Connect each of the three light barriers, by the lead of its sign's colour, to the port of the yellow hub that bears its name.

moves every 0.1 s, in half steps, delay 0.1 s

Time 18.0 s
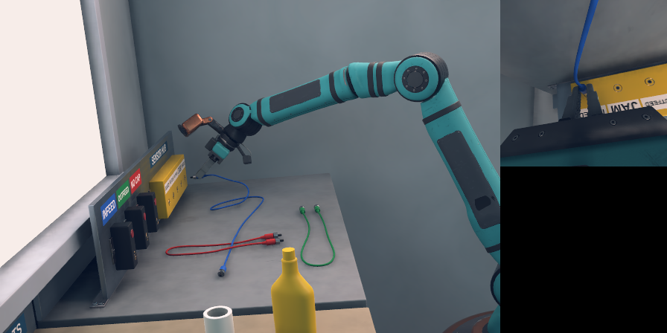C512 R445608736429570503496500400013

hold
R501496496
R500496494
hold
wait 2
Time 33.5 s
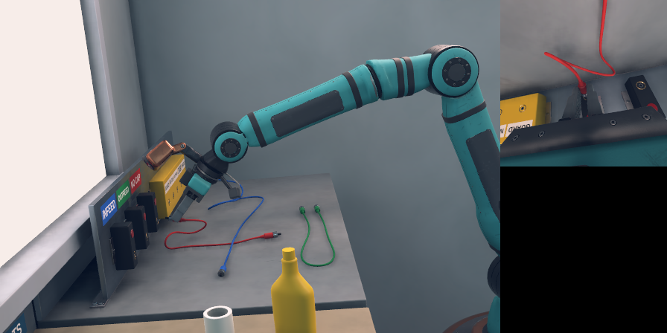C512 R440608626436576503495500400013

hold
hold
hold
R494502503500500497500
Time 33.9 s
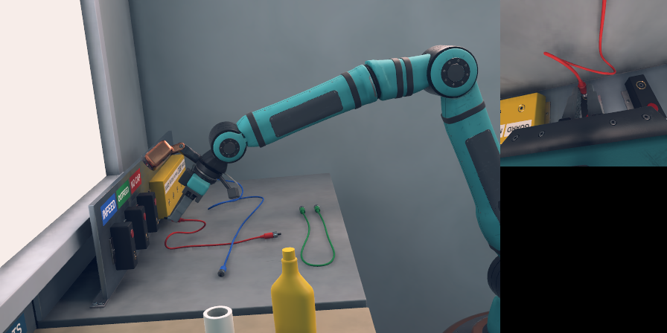C512 R440608626436576503495500400013

R489506503500500494500
R485508505
R485508505500500494500
R489502503
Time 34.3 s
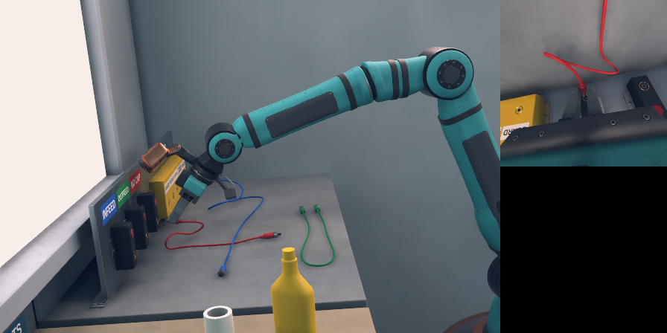C512 R438609626438578503495500400013

R492498503
hold
hold
hold
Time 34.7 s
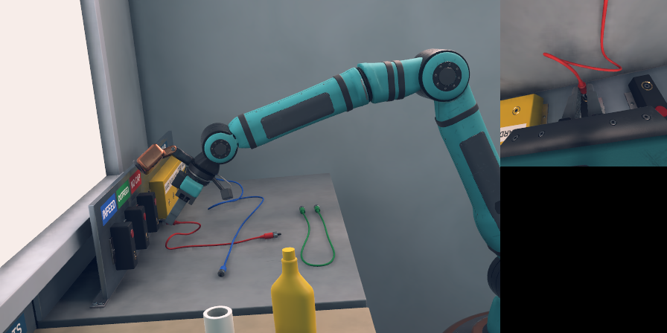C512 R436609627439579503495500400013

hold
R496496502
R490496502
R486494500
R487490502
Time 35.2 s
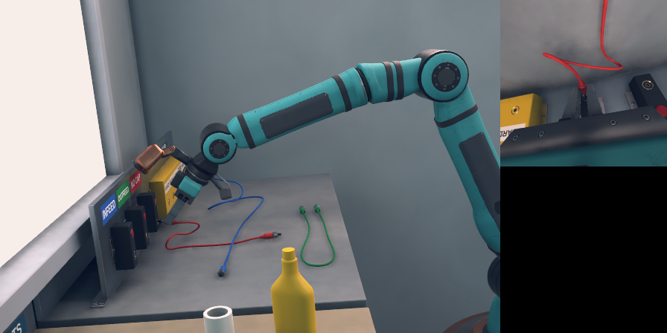C512 R435609627439579503495501400013

R487486502
R487484502
R487484502
hold
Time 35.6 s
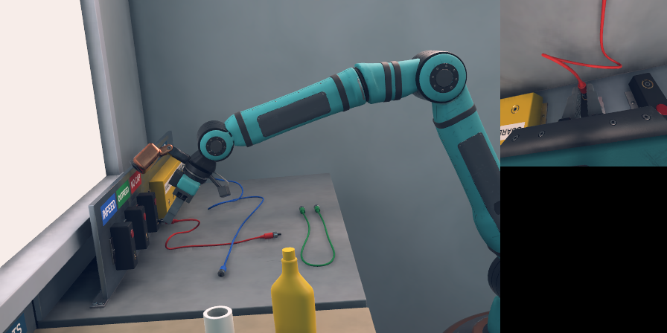C512 R435608627441580504495501400013

hold
hold
hold
R483498500
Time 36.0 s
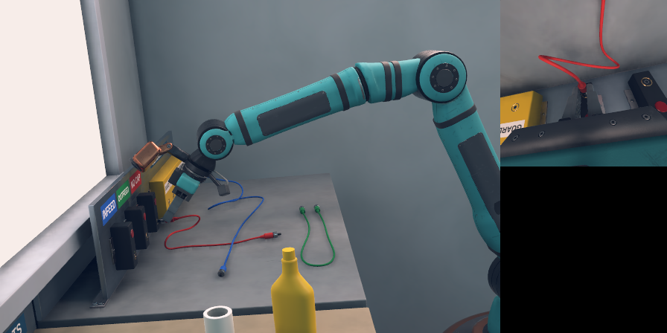C512 R435608627440580504495501400013

R476498502
R470498502
R468502502
R470504502
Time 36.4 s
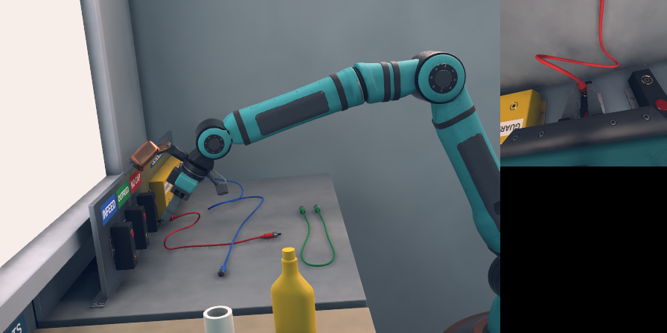C512 R434607627440580504495501400013

hold
hold
R480512503
hold
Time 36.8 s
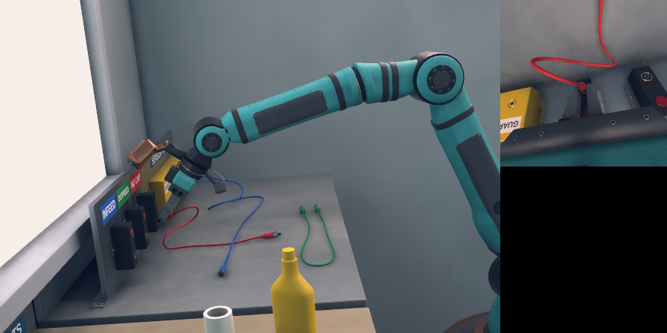C512 R433606627440580503495500400013

hold
R490506502
R499502501500500506500
R503500500500500508500
R508498500500500514500
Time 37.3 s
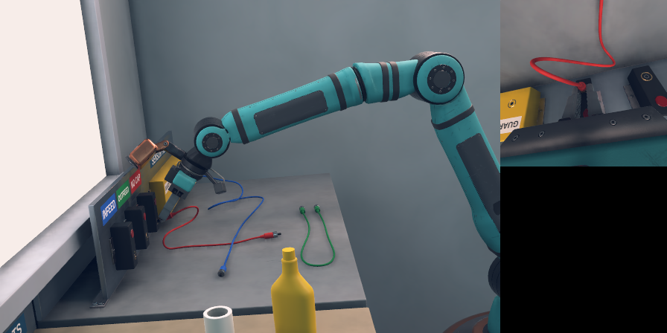C512 R433606627440580503495500400013

R508498500500500517500
R510498501500500517500
R510498501500500517500
R511498500502500518500
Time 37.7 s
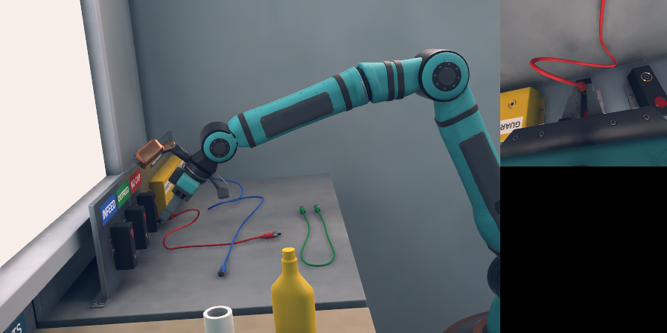C512 R433606627432574503495500400013

R511498500502500518500
R511498500501500520500
R510496501501500520500
R510498501501500520500
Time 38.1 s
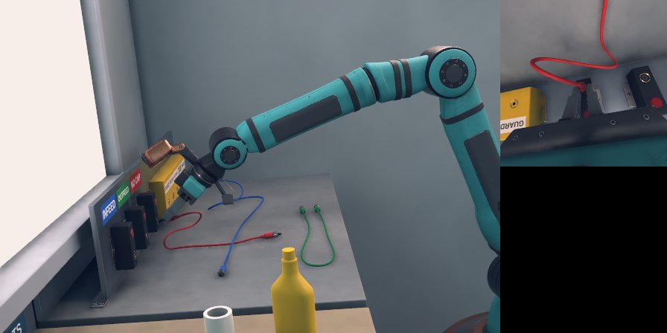C512 R435607627426567504495500400013

R507498501500500517500
R506500500500500514500
R506496500502500510500
R506496500502500507500
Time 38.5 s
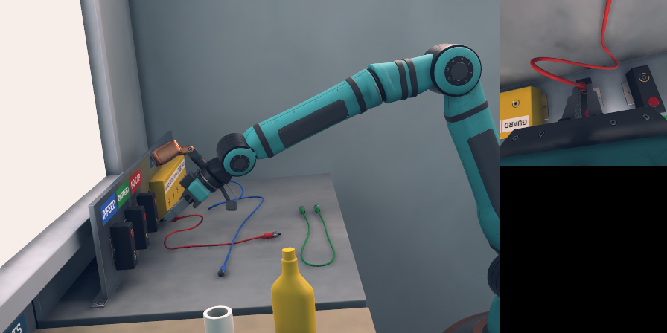C512 R436607627420560504495500400013

hold
hold
hold
hold
hold
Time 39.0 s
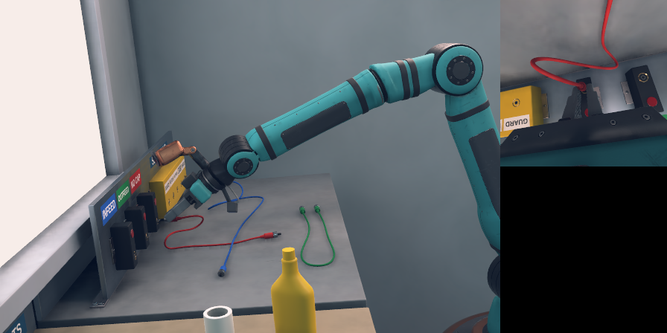C512 R436607627419559504495501400013

R496498502
R489496503
R484496502
R483496503
R484496502
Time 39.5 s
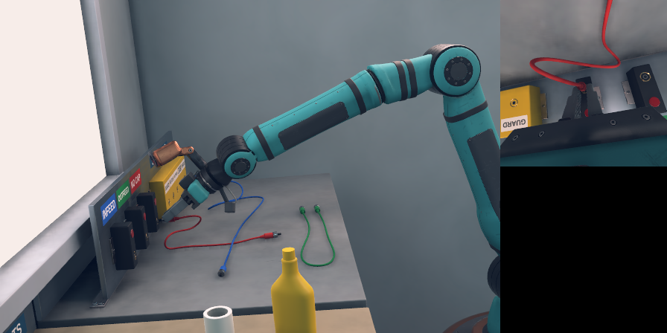C512 R434607627419559504495501400013

R486498503
hold
hold
hold
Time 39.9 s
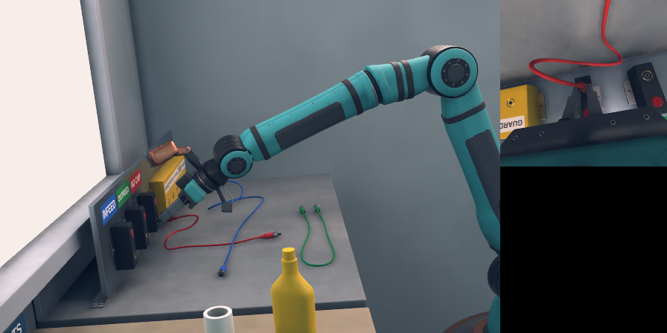C512 R433607627420559504495500400013

R487498502
R482498502
R477498503
R476498502
R480496503
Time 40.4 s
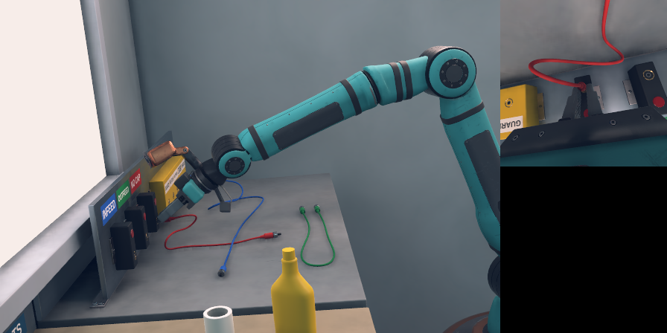C512 R431607627420560504495501400013

hold
hold
hold
R477496503
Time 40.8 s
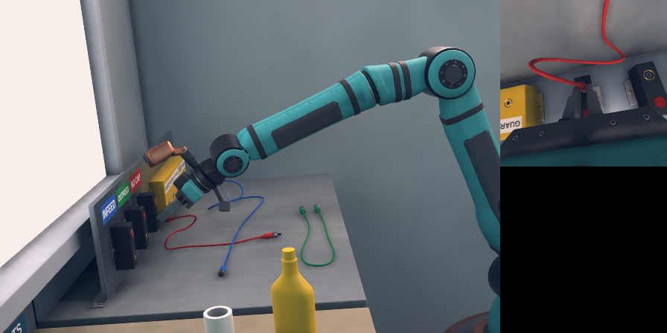C512 R431607627421561504495501400013

R476496502
R475496504
hold
hold
hold
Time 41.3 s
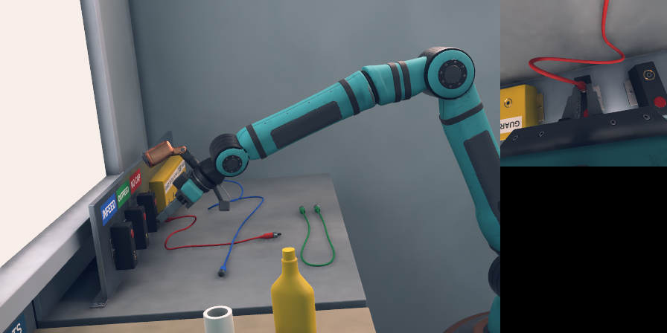C512 R431607627421561504495501400013

R487496502
R497496503
R501496501
R504496501
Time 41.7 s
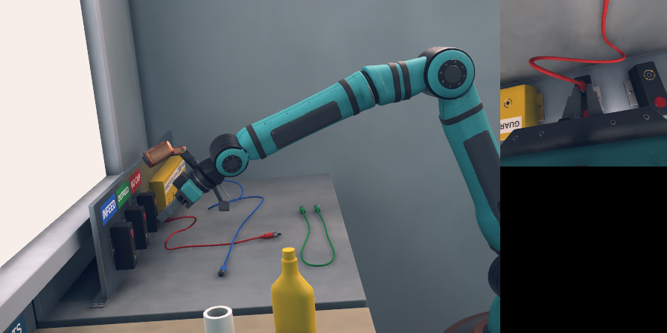C512 R431607627421561504495501400013

R504496501
hold
hold
R504496501499500501518
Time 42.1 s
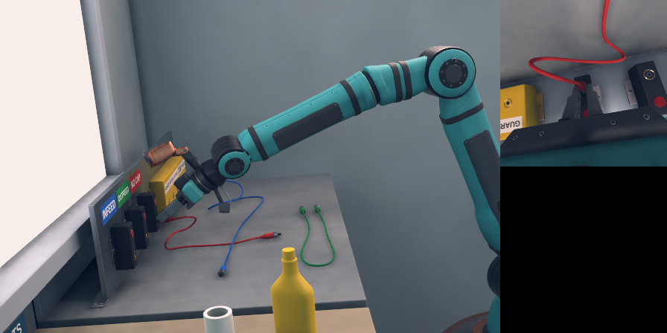C512 R431607627419559504495500400013

hold
hold
R504496501500500500500
hold
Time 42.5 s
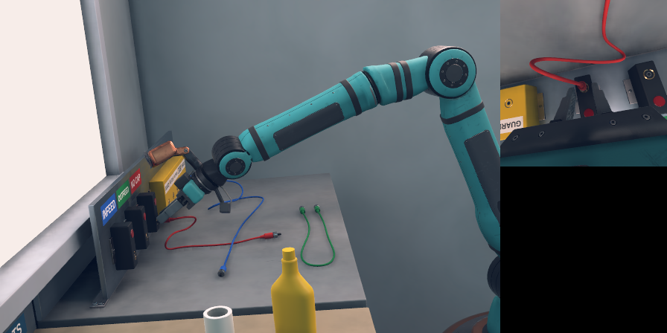C512 R432607627419559504495500400031

hold
R511488500500498500500
R521478498500494500500
R544458494500486500500
R562446487500478500500
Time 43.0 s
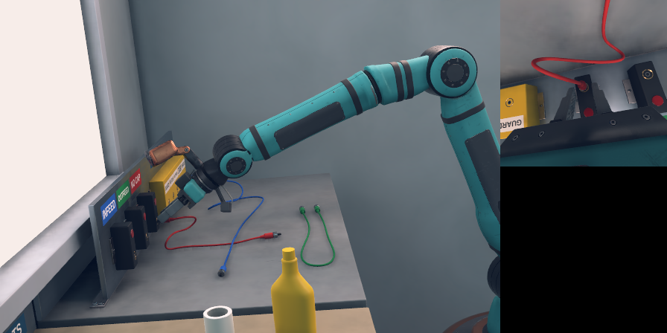C512 R433606627419559503496500400031

R569448474500470500500
R567460458500462497500
R555478445500456497500
R546494434500450494500
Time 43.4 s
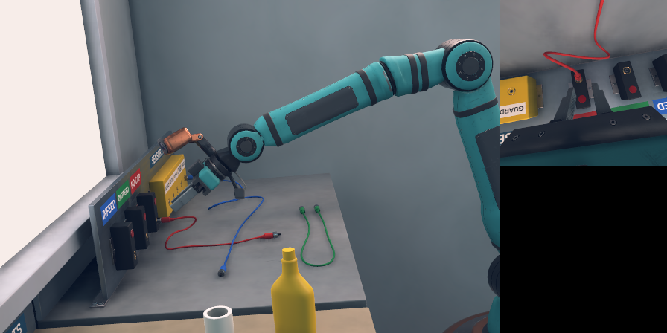C512 R442599624420559493509500400031

R542500427500446497500
R539504424500446497500
R537506423500444497500
R537506423501446496500
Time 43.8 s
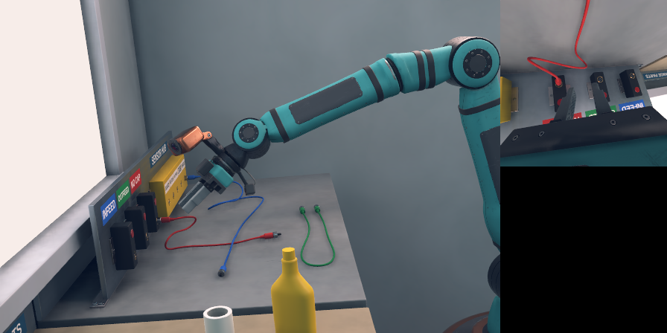C512 R448599614426561473534501406031

R537508423501444496500
R540508422501446496500
R540508422501446496500
R542508424501446496500
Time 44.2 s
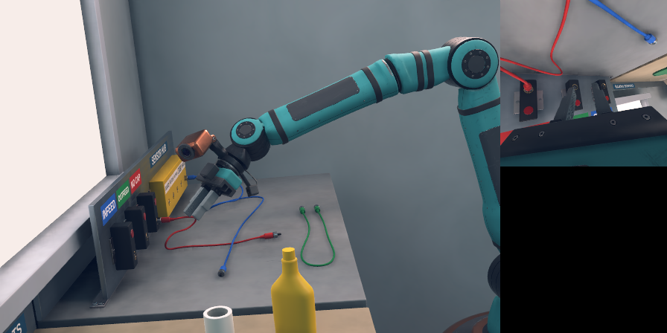C512 R455601600439563452562501421031

R540510425504446496500
R540512425504444496500
R540514425504444496500
R540518425503444497500
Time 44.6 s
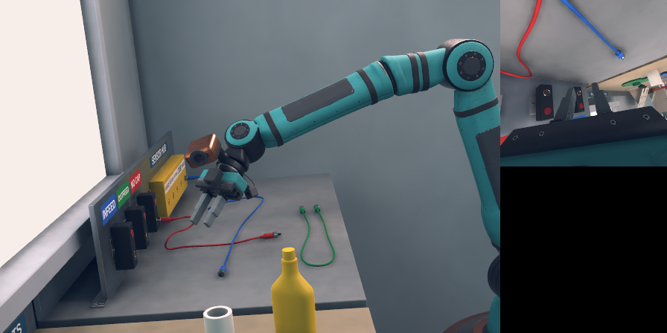C512 R460602590453565440579501439031

R540522425503446497500
R542526427503446497500
R538528431503450497500
R535528440504456498500
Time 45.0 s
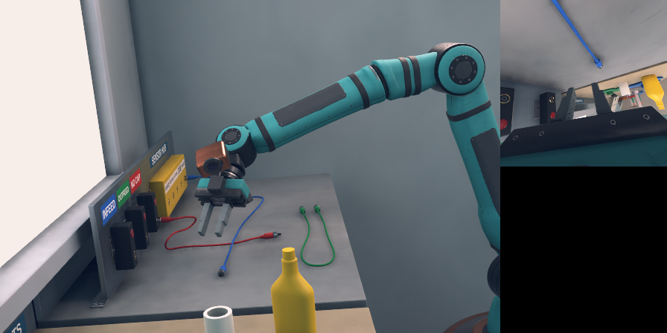C512 R466605579472566431593501464031

R528522452504464498500
R522516465503472497500
R516510477501482499500
R511506486
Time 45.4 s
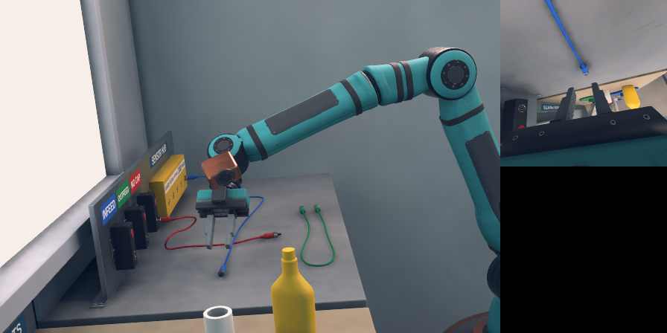C512 R470609571488568428599501484031

R507502493500494500500
hold
hold
hold
